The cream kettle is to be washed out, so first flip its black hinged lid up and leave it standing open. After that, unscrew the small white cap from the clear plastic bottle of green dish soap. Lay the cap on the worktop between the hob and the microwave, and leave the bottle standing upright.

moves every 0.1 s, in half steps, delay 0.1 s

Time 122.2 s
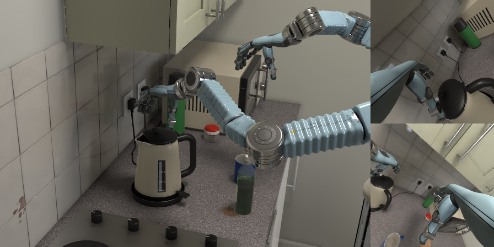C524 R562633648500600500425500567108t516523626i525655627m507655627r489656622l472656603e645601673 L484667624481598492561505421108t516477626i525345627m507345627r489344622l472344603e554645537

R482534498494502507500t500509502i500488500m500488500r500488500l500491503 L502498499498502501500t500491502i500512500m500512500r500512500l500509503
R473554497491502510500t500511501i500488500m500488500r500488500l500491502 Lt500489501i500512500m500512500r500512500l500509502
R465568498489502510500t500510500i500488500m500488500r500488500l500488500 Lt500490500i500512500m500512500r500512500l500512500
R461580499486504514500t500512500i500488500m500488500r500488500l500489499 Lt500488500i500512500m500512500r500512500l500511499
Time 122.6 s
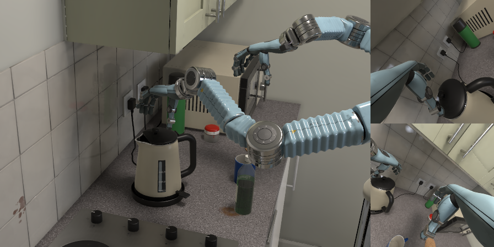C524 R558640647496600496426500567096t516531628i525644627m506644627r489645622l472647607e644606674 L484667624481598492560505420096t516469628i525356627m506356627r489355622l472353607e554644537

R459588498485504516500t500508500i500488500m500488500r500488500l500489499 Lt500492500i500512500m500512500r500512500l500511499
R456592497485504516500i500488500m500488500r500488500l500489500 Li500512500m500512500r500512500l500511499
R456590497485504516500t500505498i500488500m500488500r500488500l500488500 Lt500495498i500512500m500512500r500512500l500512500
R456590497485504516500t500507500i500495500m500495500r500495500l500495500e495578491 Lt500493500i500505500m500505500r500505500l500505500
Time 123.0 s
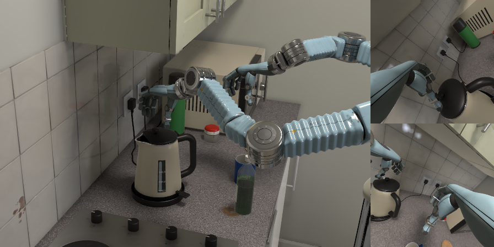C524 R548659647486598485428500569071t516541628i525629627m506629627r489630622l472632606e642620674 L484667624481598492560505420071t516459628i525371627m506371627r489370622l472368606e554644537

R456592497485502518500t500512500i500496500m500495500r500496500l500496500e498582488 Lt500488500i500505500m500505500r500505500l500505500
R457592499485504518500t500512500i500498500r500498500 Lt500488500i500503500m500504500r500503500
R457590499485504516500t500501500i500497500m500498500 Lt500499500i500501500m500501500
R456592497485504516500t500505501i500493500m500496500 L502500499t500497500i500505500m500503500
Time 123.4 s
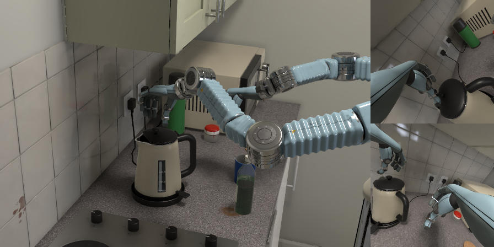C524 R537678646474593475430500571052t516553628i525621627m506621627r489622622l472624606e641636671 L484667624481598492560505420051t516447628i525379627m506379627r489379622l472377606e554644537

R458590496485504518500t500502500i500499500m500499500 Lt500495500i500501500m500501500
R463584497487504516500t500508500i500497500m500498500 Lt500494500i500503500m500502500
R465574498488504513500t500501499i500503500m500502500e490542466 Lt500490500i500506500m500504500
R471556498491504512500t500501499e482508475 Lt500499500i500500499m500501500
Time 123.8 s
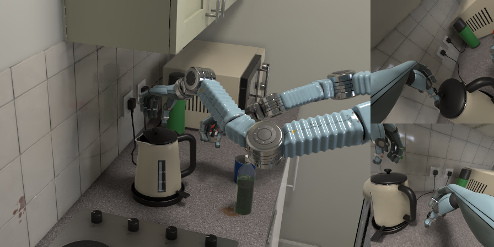C524 R528698644464586465431500573045t516557628i525618627m506619627r489621622l472624606e640650664 L484667624481598492560505420044t516442628i525382627m506381627r489380622l472377606e554644537

R480540499493502509500e477482485 Li500497500m500499500
R492518501e485482495
R499504503e493492498
Lm500499500
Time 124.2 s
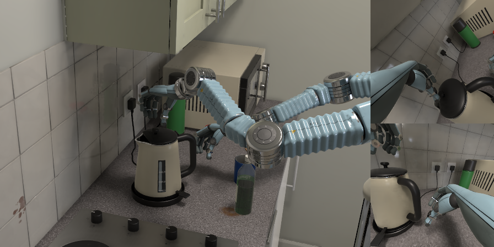C524 R523707644458582461432500573045t516559627i525620627m506621627r489621622l472624606e636650660 L484667624481598492560505420043t516441628i525381627m506382627r489380622l472377606e554644537

hold
hold
hold
R490508491t500504499i500495500m500495500r500495500l500495500 L499512498t500497499i500505500m500505500r500505500l500505500
R480520482e476502468 L497524497
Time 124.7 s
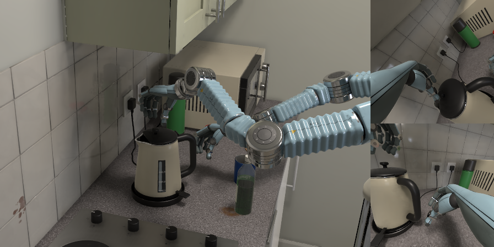C524 R522707643458582461432500574042t516560627i525619627m506620627r489620622l472623606e635650659 L484668624481598492560505420043t516441628i525382627m506382627r489381622l472378606e554645537

R475526473m500495500r500495500l500495500e470502460 L492532496502498499500t500496499i500505500m500505500r500505500l500505500
R473524474t500503500i500498500m500499500l500498500e473506455 L492532496t500499500i500501500m500501500
R475524477t500499500m500499500e476512453 L495530498t500495500i500503500m500502500
R480520482e480512458 L497524497t500498500i500501500m500501500r500501500
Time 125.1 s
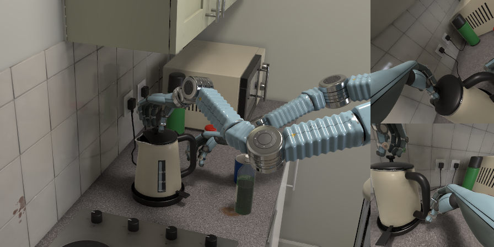C524 R517713638458582461432500573033t517565627i525615627m506615627r489616622l472618606e630650652 L483674623481598492561505421035t516437627i525386627m506386627r489385622l472383606e555647536

R490512489 L499514498t500495500i500503500m500502500
L500504500t500501500i500499500m501500500
Lm500499500
Rt500505500i500495500m500495500r500495500l500495500 Lt500499501i500505500m500505500r500505500l500505500
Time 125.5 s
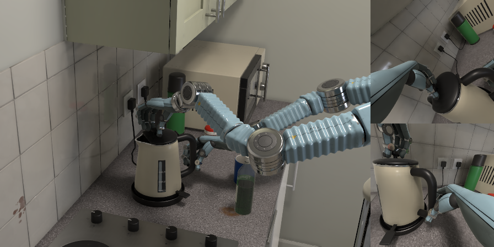C524 R514715636458582461432500573034t517564627i525614627m506615627r489616622l472618606e627652646 L482677623481598492561505421030t516434627i525388627m507387627r489386622l472383606e555649536

Rt499505501 Lt500492500i500505500
Ri500495500m500495500r500495500l500495500 Lt500495501i500505500m500505500r500505500l500505500
Rt500497500i500495500m500495500r500495500l500495500 Lt500494499i500505500m500505500r500505500l500505500
Rt500496499i500495500m500495500r500495500l500495500 Lt500500501i500505500m500505500r500505500l500505500
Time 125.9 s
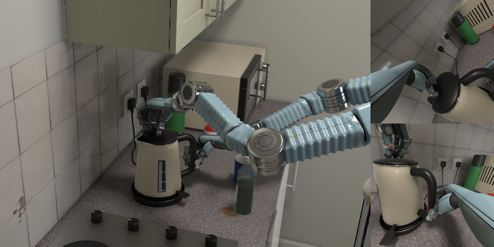C524 R514715636458582461432500574024t516569628i525609627m506610627r489610622l472613606e628652646 L482677623481598492561505421020t516429628i525393627m507392627r489391622l472389606e555649536

Ri500495500m500495500r500495500l500495500 Lt500501500i500505500m500505500r500505500l500505500
Ri500495500m500501500r500495500l500495500 Lt500498499i500501499m500500499r500505500l500505500
Ri500500499m500500499r500495500l500495500 Lt500491497i499504498m500501499
Rt501507499i499497499m500498499r500496500 Lt501484496i499508498m500503499
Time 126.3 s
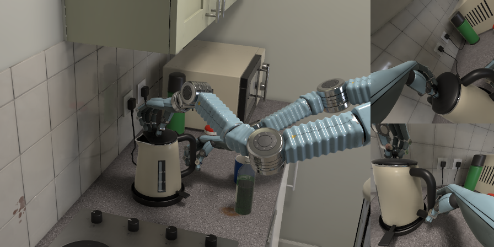C524 R514715637458582461432500574025t516564627i525604628m506607628r489604623l472606606e628652646 L482677623481598492561505421017t516429628i525396627m507395627r489398623l472395606e555649536

Rt501513499i499493498m500495499 Lt501484496i499509498m500505499
Rt501510497 Li499510498m500506499r500501500l500501500
Rt500504498i500495499 Lt502481492i498515497m499511498r500507500l500506500
Rt500506498i499496499 L500498500501498502500
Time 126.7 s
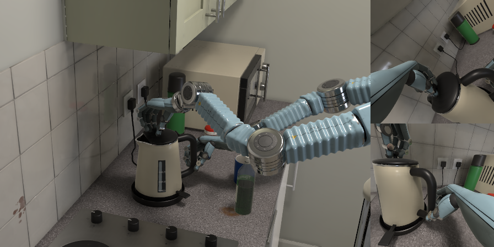C524 R514715636458582461432500574016t517571627i525602627m506605627r489601623l472604606e628652646 L483677623481598492561505421013t516426628i525396627m507395627r489399623l472397606e556649536

R500498500
Rt500511498i499490499m500491499r500493500l500493500 L498498501
Rt501513497
Rt501513495m500491499
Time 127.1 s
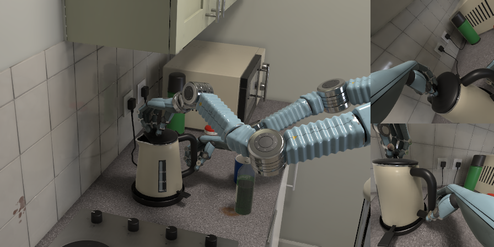C524 R514715636458582461432500574015t516570628i525600627m507604627r489597623l472600606e628652646 L483677623481598493561506421012t516426627i525397627m506397628r489406622l472402606e556649536

R501502502t501516492i499491497m500491498 L499496503499500503500
R503504503t501517492i498490497m499490498 L501492502496500506500
R503506503i498489497 L501486502495502508500
R505508502500498500500e499496503 L499482503495500510500
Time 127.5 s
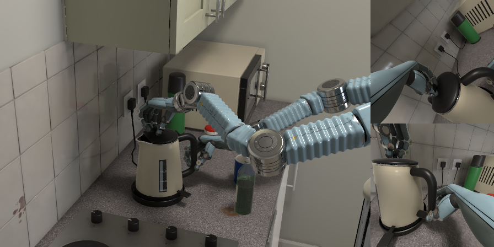C524 R514715636458582462433500574014t516570627i525599627m506604627r489594622l472597606e628652646 L483676623478597491561506421012t516426627i526397627m506397628r489406622l472402606e556649536

R507508502 L498478501495500510500
R508510504t502517494i498490497 L498474501498500511500
R508510504 L496472501498500511500
Rt502516494m500489497
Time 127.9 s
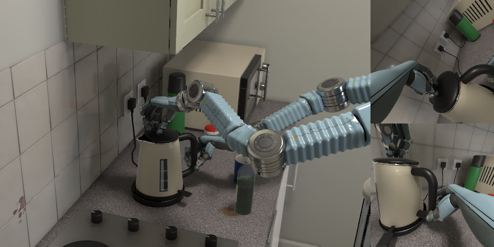C524 R515715636457582461432499573014t516571626i525599627m506604628r489594622l472597606e628651647 L483676623473595488561507421012t517426627i526397628m506398628r489406622l472402606e556649535

R508510504 L496474499501500504500
hold
hold
R510512505e499498503 L494472500
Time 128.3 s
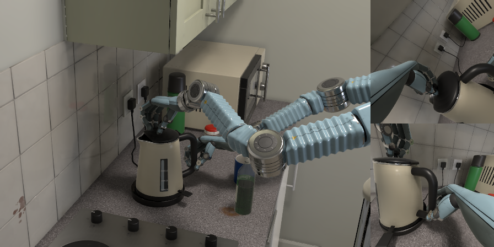C524 R515715636457582461432499573014t517571626i525599627m506605628r489594622l472597606e628651647 L483676623472595487560507421012t517425627i526397628m506398628r489406622l472402606e556649535

R513514506e499496504 L491472499
R514516508e502498506 L489470498
R515518507e502500506 L489468498
hold
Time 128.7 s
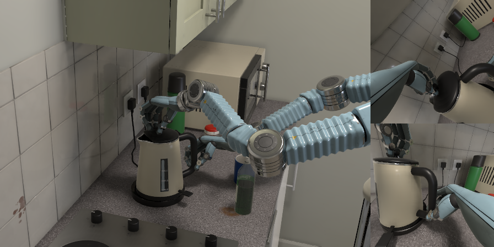C524 R515715636457581461432499573014t517572626i526600628m506605628r489594622l472597606e627650647 L483675623473595487560507420011t518426627i526397628m506399628r489406622l472402606e556649535

hold
hold
R514520510 L486468497
R517522511e502502506 L484466497
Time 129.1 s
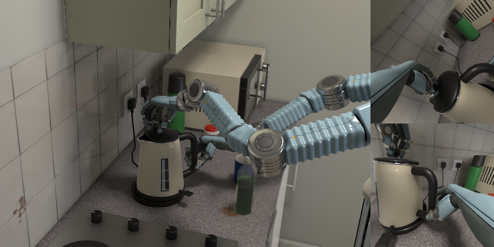C524 R515715636457581461431499573014t517572626i526600628m506605628r489594622l472597606e627650647 L483675623473595487560507420011t518425627i526396629m506399628r489406622l472402606e556649535

R517524513e502498506 L482464496
R517526513e504500505 L482464496
R517528511 L482464496
hold
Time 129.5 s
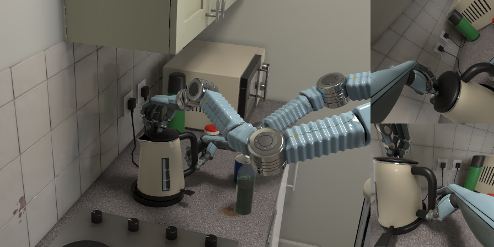C524 R516714636456581461431498573014t519574626i527603628m506606628r489594622l472597606e627648648 L483672623472595488560507420011t518426627i526397629m506400627r489406622l472402606e555648536

hold
R516530513
R516530513
R514528514
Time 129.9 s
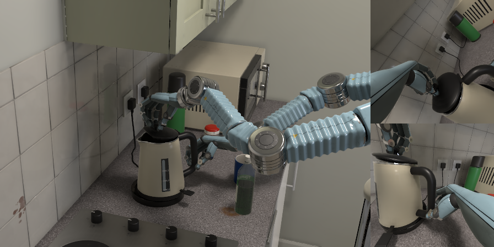C524 R516714636456581461431498573014t519574626i527603628m506606628r489594622l472597606e627648648 L483673623472595488560507420011t519426627i526397629m506401627r489406622l472402606e555648536

R508522510 L489488500499498509500
R503516508 L497490503497498514500
R497508503 L505494507497498514500
R491502499t499509497i497489497m500491498 L507498506498500513500
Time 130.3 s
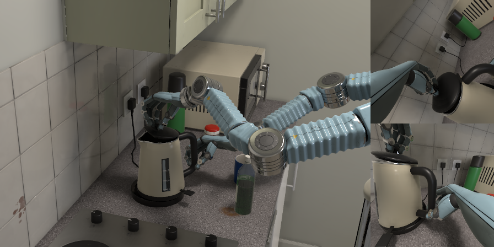C524 R516715637457582462432499573013t518574626i526602628m506606628r489594622l472597606e626648647 L484672623466593485560509421011t518426627i526397629m506400627r489406622l472402606e556649535

R491500499t500504499i499497499m500497499 L504500505499500509500
Rt502500500i501503500m500501500r500501500l500501500
Rt502498499i501505500m500504500r500504500l500504500 L501498504
Rt502498502i501507500m500506500r500506500l500506500 L501498504
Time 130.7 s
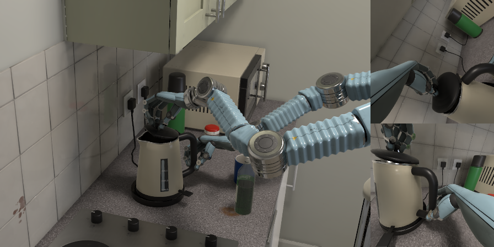C524 R515715636458582461432500573016t518571626i526603628m506606628r489594622l472597606e626647646 L485672624462591484560511421011t517426627i526397629m505399627r489406622l472402606e556650535

Rt500492500i499511499m500510499r500514500l500516500
R500500500t499497498i499508499m500504499l500515500
Rt498499496r500512500 L503498501
Rt498498500i499500500m501498500 L503498503
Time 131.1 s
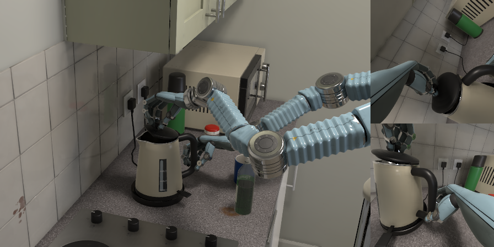C524 R514715636458582461432500573031t518567626i526613627m506614628r489608623l472613607e625647646 L484672624462591485560511421011t517426627i526397628m505399627r489406622l472402606e556650535

Rt499498501
Rt500501499
Rt500505497 L501500504
R501498504t500503499
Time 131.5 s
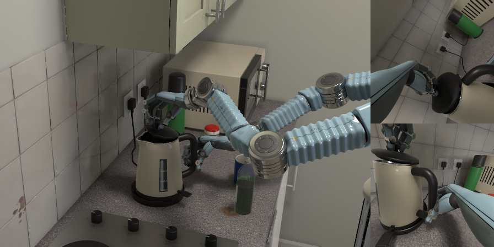C524 R515715636458582461432500573032t516564627i525613627m507613628r489613623l472615606e625647646 L484672623462591485560511421011t517425627i526397628m505399627r489406622l472402606e556650534

R509488512t500502499
R521476522 L504498505
R537464525 L507494506496502506500t502482493m501507498
R551456522t500496501i500502500m500502500r500502500l500503500 L512490509492502514500
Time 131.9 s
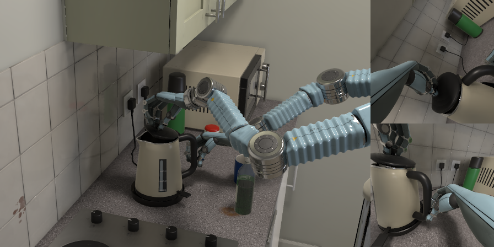C524 R519710639458582462432500573027t516569626i525613627m507613628r489613623l472615606e629644654 L485672624461590484559511420011t517426627i526397628m506399627r489406622l472402606e556650534

R565448515t500495501 L518486508490500521500
R573444507i500501500l500502500 L523484511490500525500
R579442501 L526484512487500528500
R580442496 L529486515486500531500
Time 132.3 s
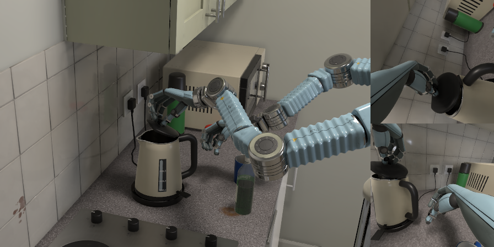C524 R532700642457582462432499574033t516564627i525614627m507614628r489615623l472618606e636637665 L487669625447582478557516420011t517426627i526397628m506399627r489406622l472402606e557651534

R578442493 L530486517486500531500
R578444491e542450540 L531488516486500531500
R571450489 L531490516486500531500
R562458490 L533494515488502530500
